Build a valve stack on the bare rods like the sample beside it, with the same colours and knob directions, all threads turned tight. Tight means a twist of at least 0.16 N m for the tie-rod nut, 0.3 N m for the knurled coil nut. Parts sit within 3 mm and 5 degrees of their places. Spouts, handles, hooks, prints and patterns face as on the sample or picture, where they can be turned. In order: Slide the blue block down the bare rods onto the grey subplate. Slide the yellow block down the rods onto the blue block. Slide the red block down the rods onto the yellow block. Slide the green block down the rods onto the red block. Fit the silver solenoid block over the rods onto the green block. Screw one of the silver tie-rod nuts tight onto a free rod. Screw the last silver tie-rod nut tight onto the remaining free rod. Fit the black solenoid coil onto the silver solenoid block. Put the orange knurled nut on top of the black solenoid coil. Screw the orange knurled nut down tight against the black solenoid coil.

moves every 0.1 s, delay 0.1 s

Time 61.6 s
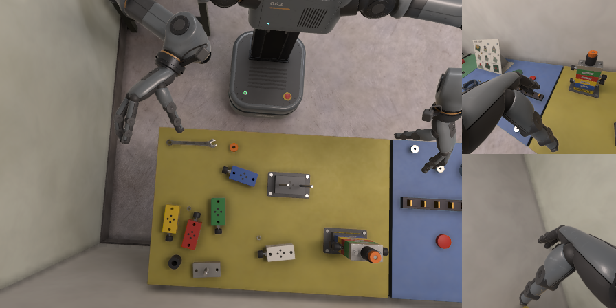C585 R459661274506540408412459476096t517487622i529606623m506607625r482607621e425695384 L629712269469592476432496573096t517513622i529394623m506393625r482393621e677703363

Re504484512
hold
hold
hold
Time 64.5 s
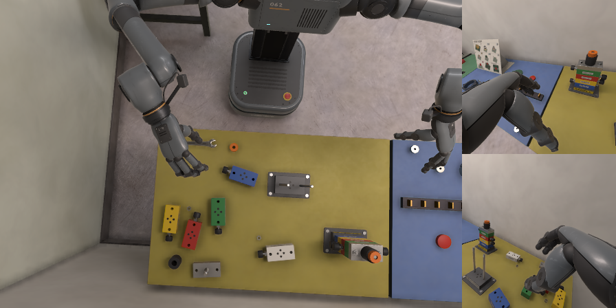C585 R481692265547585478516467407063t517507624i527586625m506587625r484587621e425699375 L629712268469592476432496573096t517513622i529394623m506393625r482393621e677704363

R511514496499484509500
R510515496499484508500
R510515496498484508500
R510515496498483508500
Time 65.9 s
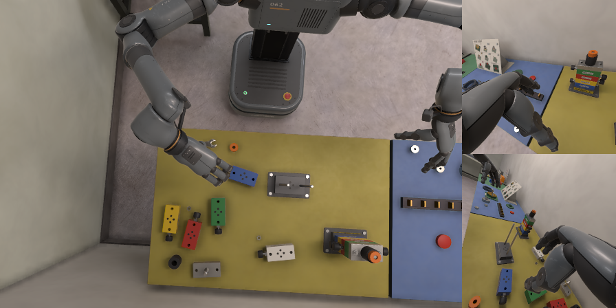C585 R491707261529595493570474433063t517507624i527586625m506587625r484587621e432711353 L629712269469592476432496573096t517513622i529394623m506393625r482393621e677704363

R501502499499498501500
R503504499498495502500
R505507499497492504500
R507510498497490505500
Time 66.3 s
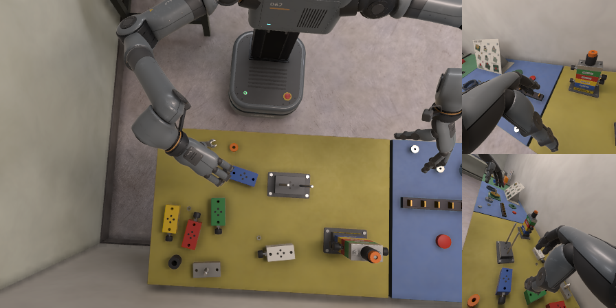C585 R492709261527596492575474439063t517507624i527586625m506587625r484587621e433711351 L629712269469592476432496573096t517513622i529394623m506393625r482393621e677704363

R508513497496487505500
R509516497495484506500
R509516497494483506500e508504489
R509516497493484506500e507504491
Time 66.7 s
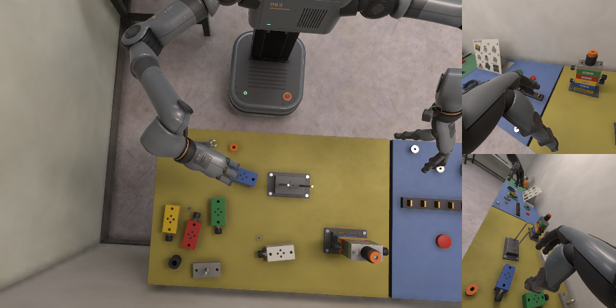C585 R495715259520597490589478459063t517507624i527586625m506587625r484587621e437714346 L629712269469592476432496573096t517513622i529394623m506393625r482393621e677703363

R509516498493484505500e507506492
R508516498493484504500
R508516498493484504500
R508517498493484504500
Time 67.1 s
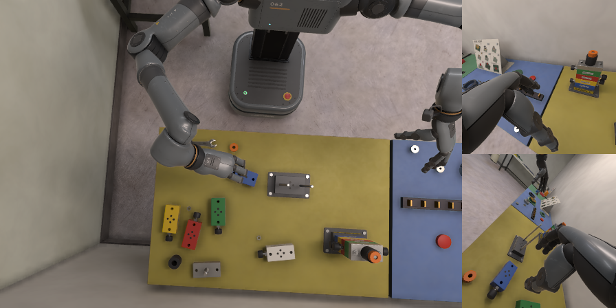C585 R499722258517597485596480482063t517507624i527586625m506587625r484587621e439716343 L629712269469592476432496573096t517513622i529394623m506393625r482393621e677703363

R508517498492483503500
R507517498492483502500
R507517498492484502500
R507517498492484502500
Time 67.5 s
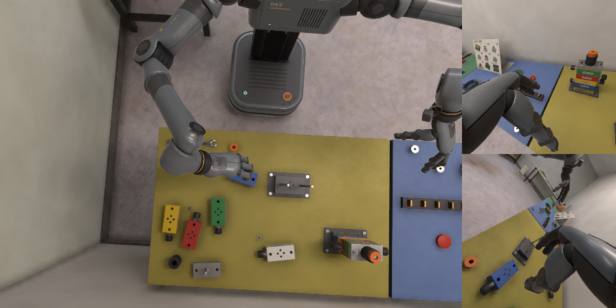C585 R502729257517596478598484509063t517507624i527586625m506587625r484587621e443719340 L629712269469592476432496573096t517513622i529394623m506393625r482393621e677703363

R506517499491484501500
R506517499491484500500
R505517498492484499500
R505518498492483499500
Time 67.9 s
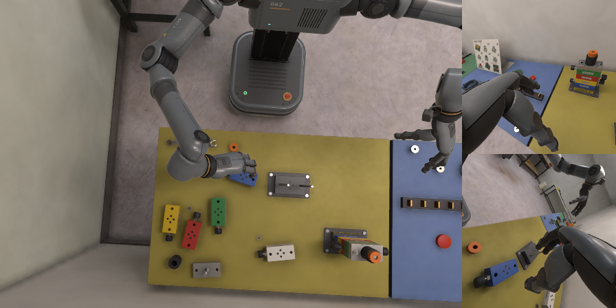C585 R505737256523592470593488534063t517507624i527586625m506587625r484587621e446723338 L629712269469592476432496573096t517513622i529394623m506393625r482393621e677703363

R505518498492483499500
R505518499492484498500
R504518499492484497500
R503518499492484497500
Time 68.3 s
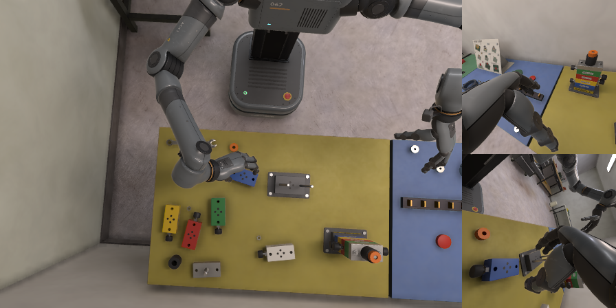C585 R507745255534588466581492558063t517507624i527586625m506587625r484587621e450727336 L629712269469592476432496573096t517513622i529394623m506393625r482393621e677703363

R503519498492484497500
R503519498493484496500
R502519499493484495500
R501519499493483495500
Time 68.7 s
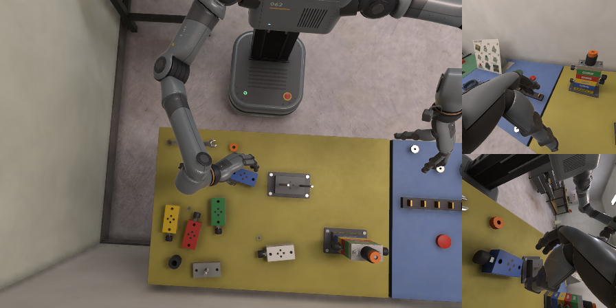C585 R509753254548581466564495577063t517507624i527586625m506587625r484587621e454731333 L629712269469592476432496573096t517513622i529394623m506393625r482393621e677703363

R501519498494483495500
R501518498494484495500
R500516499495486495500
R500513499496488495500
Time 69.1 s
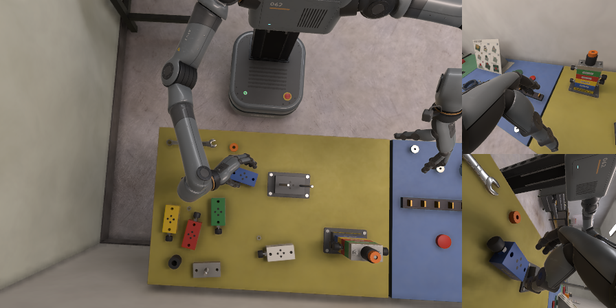C585 R510761254562573472542499591063t517507624i527586625m506587625r484587621e460732330 L629712269469592476432496573096t517513622i529394623m506393625r482393621e677703363

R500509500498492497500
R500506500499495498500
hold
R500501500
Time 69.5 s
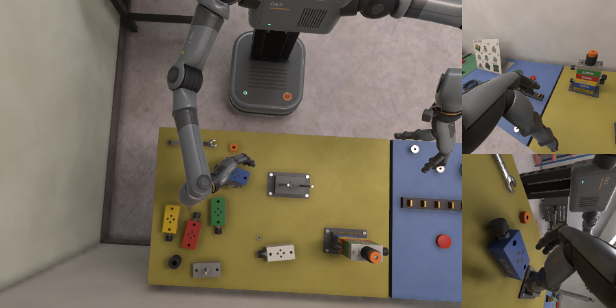C585 R510764254568569477532500595063t517507624i527586625m506587625r484587621e464732327 L629712269469592476432496573096t517513622i529394623m506393625r482393621e677703363

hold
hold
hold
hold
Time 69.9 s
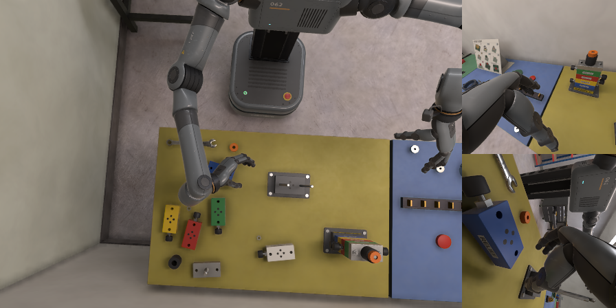C585 R510765254568569477532500595063t517507624i527586625m506587625r484587621e465732327 L629712269469592476432496573096t517513622i529394623m506393625r482393621e677703363

R494497501
R487495503e491495503
R477495505
R468496507
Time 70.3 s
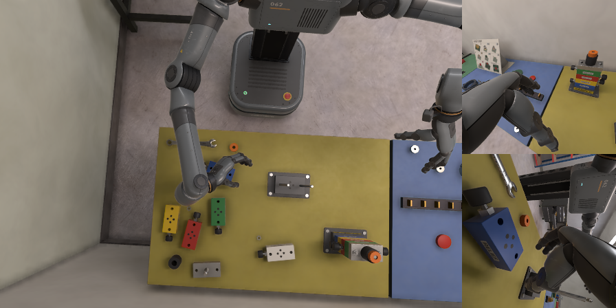C585 R505763255568570477532500595063t517507624i527586625m506587625r484587621e461730328 L629712269469592476432496573096t517513622i529394623m506393625r482393621e677703363

R464499508e482493509
R466502507e483490509
R476504504
R487505503
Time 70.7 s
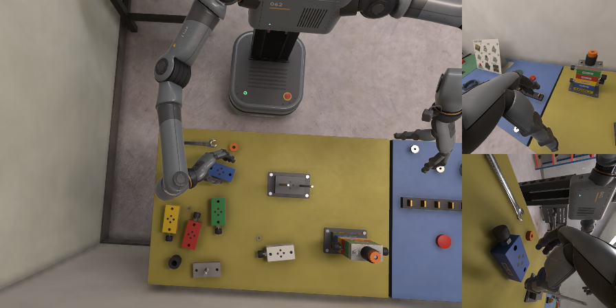C585 R492763258568569477532500595063t517507624i527586625m506587625r484587621e456728331 L629712269469592476432496573096t517513622i529394623m506393625r482393621e677703363

R495504501
hold
hold
hold
R500505500
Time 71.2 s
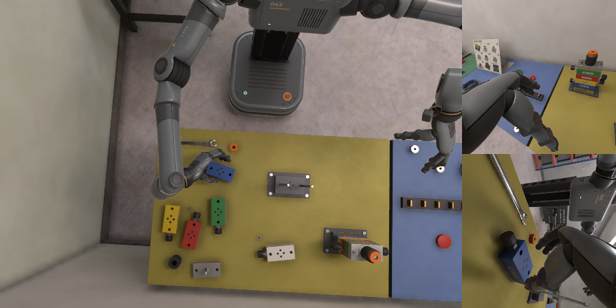C585 R490765258568569477532500595063t517507624i527586625m506587625r484587621e455728332 L629712269469592476432496573096t517513622i529394623m506393625r482393621e677703363

R499512499t500502500i500498500m500497500r500498500
R499516498500501500500t500507500i500497500m500498500
R499517498t500502500i500499500m500498500
R499515499t500504500i500498500m500498500r500497500
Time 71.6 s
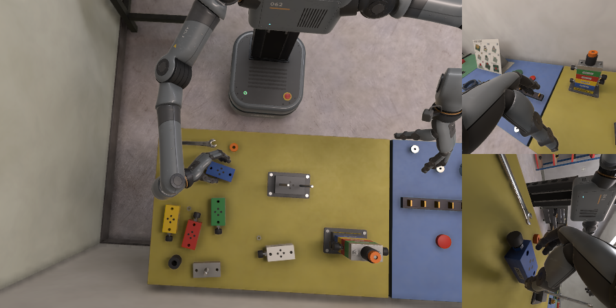C585 R489769257568569477533500595059t517509624i527584625m506585625r484585621e456729331 L629712269469592476432496573096t517513622i529394623m506393625r482393621e677703363

R500512500t501516498i499490499m500494499r500497500
R500507500499500500500t500501500i500499500m500499500
R499504500i500501500m500499500
Rt500494500
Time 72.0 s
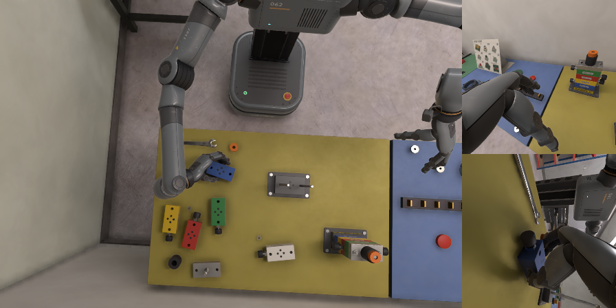C585 R489774257568569476533500594047t516517623i527580625m506581624r484582621e458730331 L629712269469592476432496573096t517513622i529394623m506393625r482393621e677703363

Rt500497500
Rt500503500i500497500m500497500r500497500
Rt500509500i499492500m500492500r501492500
Rt500512500i499488500m500488500r501488500
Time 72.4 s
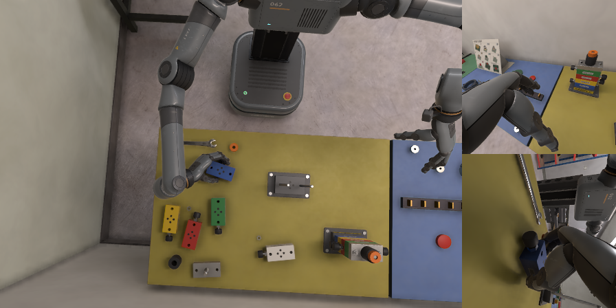C585 R489775257568569476533500594052t517512624i527581625m506581624r484581621e458731331 L629712269469592476432496573096t517513622i529394623m506393625r482393621e677703363

R500500500t500507500i500501500m500502500r501488500
Rt501514498i500494499m500498499r500498500
Rt503529493i499486497m500494498
Rt504537488i498477495m500487497
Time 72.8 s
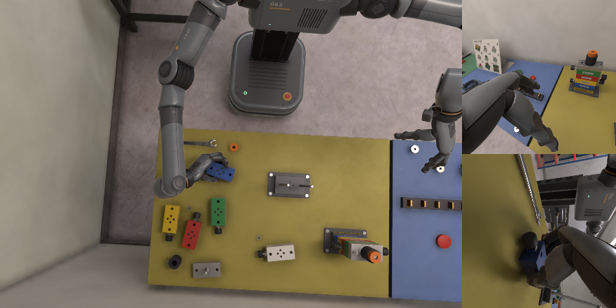C585 R489775257568569476533501594045t516517624i526579625m506579625r485569621e458731331 L629712269469592476432496573096t517513622i529394623m506393625r482393621e677703363

hold
Rt504537487i498475494m500484496r500498500
hold
hold
R500495500500501500500
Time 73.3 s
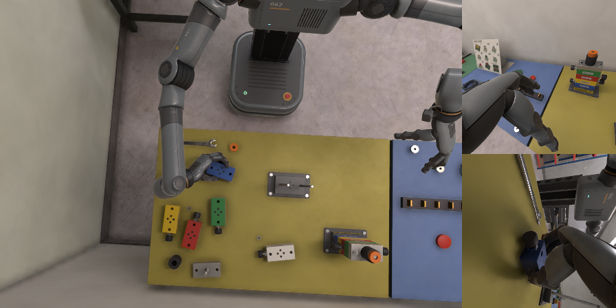C585 R489775257568569476533500594043t516519623i526578625m506579625r485571621e458731331 L629712269469592476432496573096t517513622i529394623m506393625r482393621e677703363

R501489501500503500500
R501482501499506500500
R501479501499508500500 L500499501
R502475501500511499500
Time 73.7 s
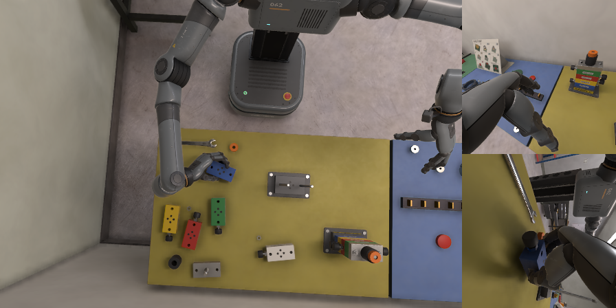C585 R489770257566569471539501592043t516520623i526578625m506579625r485570621e455731333 L629712268469592477432496573096t517513622i529394623m506393625r482393621e677703363

R504475502500514499500e478499519
R505476502500516500500
R506477502500517500500
R507477501499518499500
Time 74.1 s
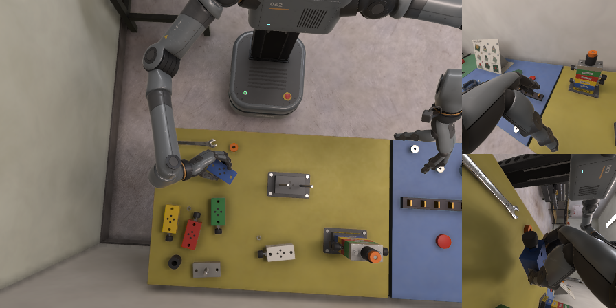C585 R491760257558570458558500581043t516520623i526578625m506579625r485570621e446731341 L629712268469592477432496573096t517513622i529394623m506393625r482393621e677703363

R509479501499518499500
R510480501500518500500
R510480500500518500500
R511480500499518499500
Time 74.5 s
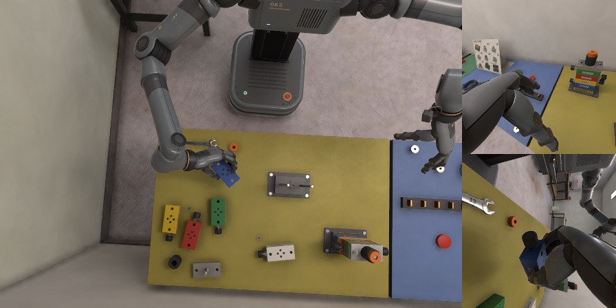C585 R494752256544570443579501562043t516520623i526578625m506579625r485570621e439731350 L629712268469592477432496573096t517513622i529394623m506393625r482393621e677703363

R512481500499517500500e489492513
R513482500500517500500e490490511
R514482499500518499500e492490509
R515483499499518500500
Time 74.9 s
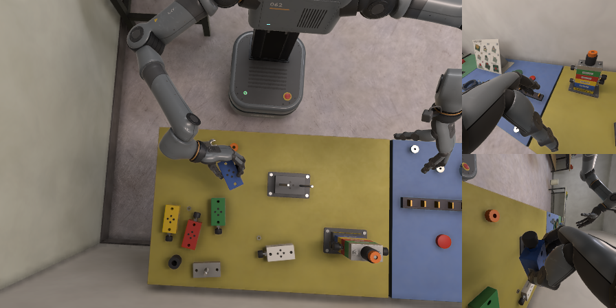C585 R499745255527570434592501538043t516520623i526578625m506579625r485570621e435728355 L629712268469592477432496573096t517513622i529394623m506393625r482393621e677703363

R516483499499518500500
R517484499500518499500
R516484498500518500500
R517485498499518500500
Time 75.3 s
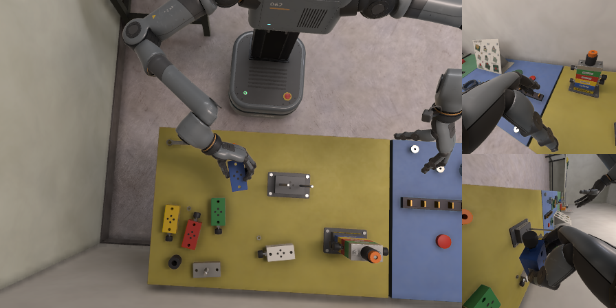C585 R506738254508570429599501511043t516520623i526578625m506579625r485570621e433724357 L629712268469592476432496573096t517513622i529394623m506393625r482393621e677703363

R518486498499518499500
R519486498500518499500
R519486498500518500500
R519487497499518500500
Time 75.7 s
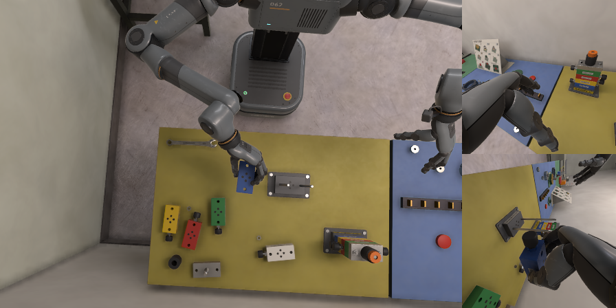C585 R513733253488570429599501484043t516520623i526578625m506579625r485570621e435723352 L629712268469592476432496573096t517513622i529394623m506393625r482393621e677703363

R519488497499519500500
R519488497499519500500
R520488496499518500500
R520489496500518500500
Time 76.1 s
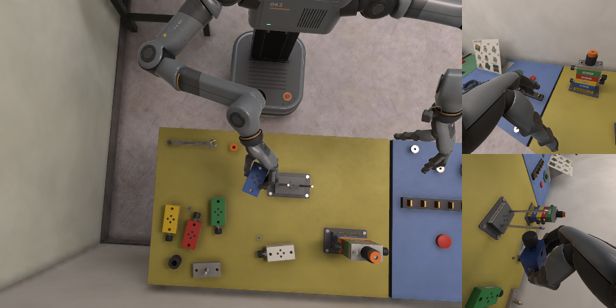C585 R520728251469569435590500457043t516520623i526578625m506579625r485570621e444725341 L629712268469592476432496573096t517513622i529394623m506393625r482393621e677703363

R520490496500518500500
R520490496499518500500t506537488
R521491496499518500500
R521492496500518500500
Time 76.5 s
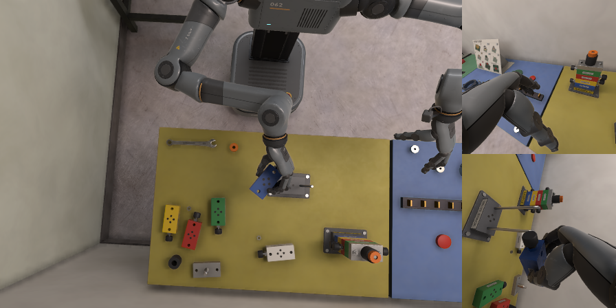C585 R528725249452569446575500434043t517519624i526578625m506579625r485570621e457724329 L629712268469592476432496573096t517513622i529394623m506393625r482393621e677703363

R521492496500518500500
R521492496499517500500
R521493495499517500500t503537487
R520494495500518500500
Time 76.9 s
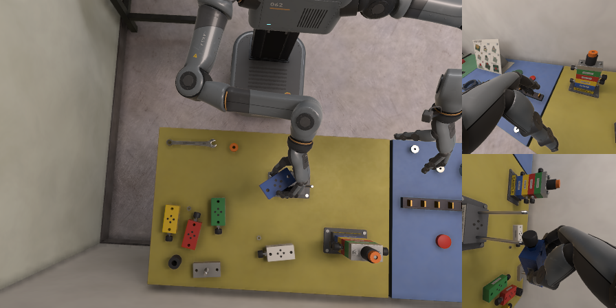C585 R537722247439569461554500416043t518519624i526578625m506578625r485570621e474720320 L629712268469592476432496573096t517513622i529394623m506393625r482393621e677703363

R521495495500518500500
R521495495499518500500
R521496495499518500500e542484496
R521498495500517500500e542479498
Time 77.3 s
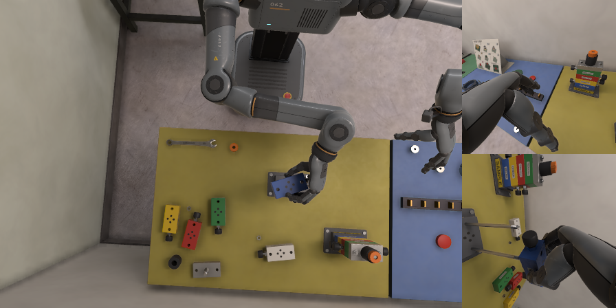C585 R546721245431570480528500404043t518519624i526578625m506578625r485570621e492715315 L629712268469592476432496573096t517513622i529394623m506393625r482393621e677703363

R520499495500517500500e542476501
R517500496499515500500e537479504
R513501497499513500500e533484505
R508503498500509500500e524490505
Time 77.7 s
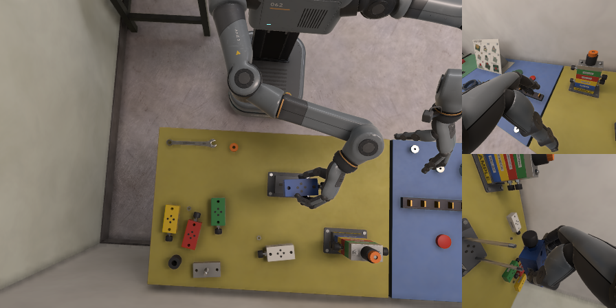C585 R554722244428569498503500400043t518519624i526578625m506578625r485570621e510706316 L629712268469592476432496573096t517513622i529394623m506393625r482393621e677703363

R504503499500506500500
R501501500499503500500t502537487
R500500501499501500500
hold
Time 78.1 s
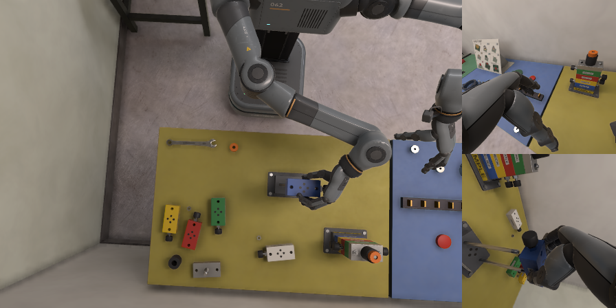C585 R556723243428569504495500400043t517519624i526578625m506578625r485570621e518703318 L629712268469592477432496573096t517513622i529394623m506393625r482393621e677703363

hold
R501498500500500500500
hold
hold
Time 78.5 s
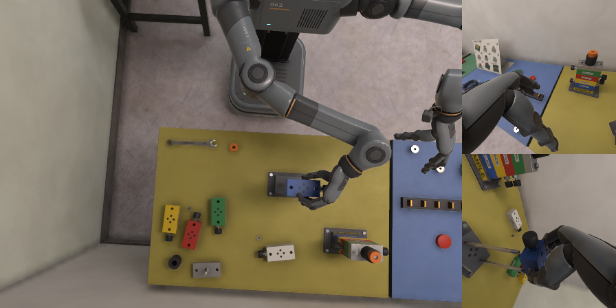C585 R556723243428569504494500400043t517519624i526578625m506579625r485570621e519703318 L629712268469592476432496573096t517513622i529394623m506393625r482393621e677703363

hold
hold
R499498502
hold
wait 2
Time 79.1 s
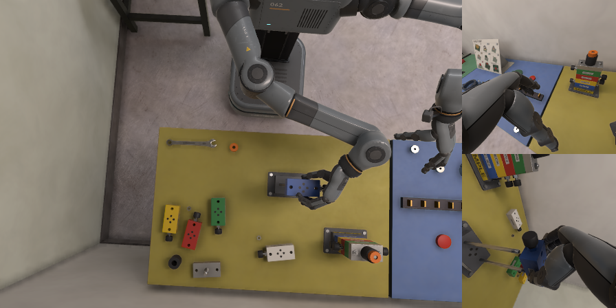C585 R555724243428569504495500400043t517519624i526578625m506579625r485570621e518703318 L629712268469592476432496573096t517513622i529394623m506393625r482393621e677703363

R500499502
R501500503
R501502504500501499500
R500503504
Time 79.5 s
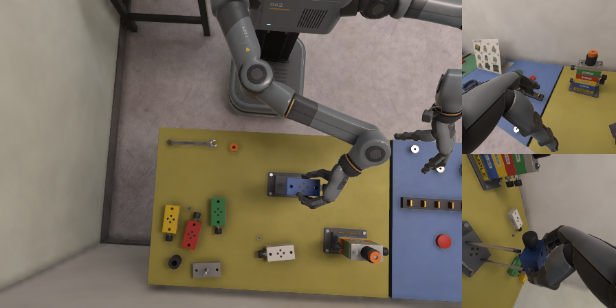C585 R556724244428570504494500400043t516519624i526578625m506579625r485570621e518704317 L629712268469592476432496573096t517513622i529394623m506393625r482393621e677703363

R500503503
R500502501
R500502501
R500502501
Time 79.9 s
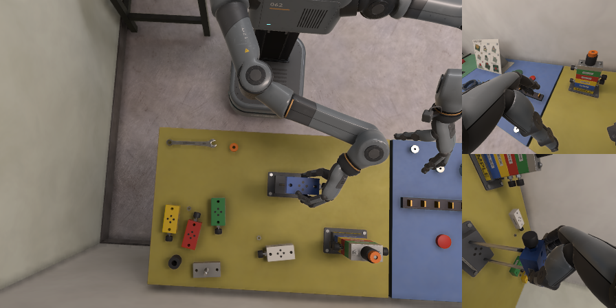C585 R556726245429570505494500400043t516519624i526578625m506579625r485570621e517705317 L629712268469592476432496573096t517513622i529394623m506393625r482393621e677703363

R500502501
R500502501
hold
hold
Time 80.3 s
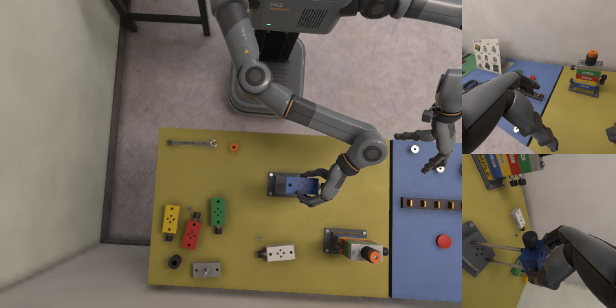C585 R556728245429570505494500400043t516519624i526578625m506579625r485570621e517706317 L629712268469592476432496573096t517513622i529394623m506393625r482393621e677703363

hold
R501502501
R500508501
R500516501
R500521501
